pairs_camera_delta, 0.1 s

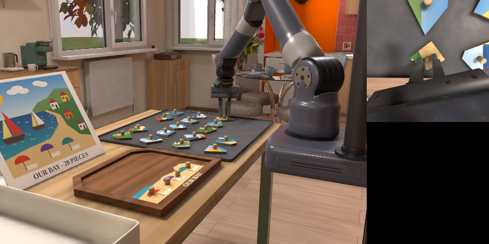R 170 -30 1544, 1 97 24, -99 -3 16, 20. Base. Camera 376, 0 -97 -24

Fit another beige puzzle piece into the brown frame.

position x=+0 y=+0 z=+0 grip=-20 | base forward=+0 left=+0 turn_left=+0.0
